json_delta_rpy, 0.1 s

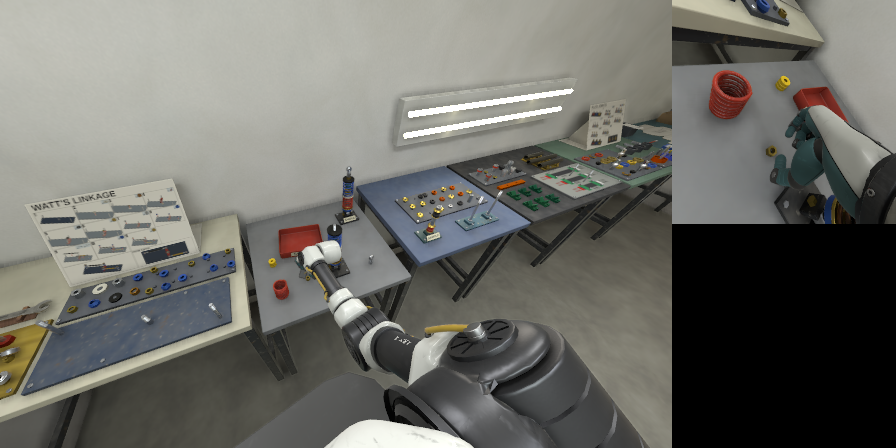R 569 -228 42, 0 0 -100, 95 32 0, 18, tips 17 24 106, 17 70 107, 6 44 74, -10 41 66, -21 40 59. Base. Head -32 43. Camera 62 -48 807, 62 -39 -68, -53 -85 0

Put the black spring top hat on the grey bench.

{"arm": {"position": {"x": -3.8, "y": -3.1, "z": -0.6}}, "base": {"forward": 4.0, "left": 1.6, "turn_left": 0.2}}
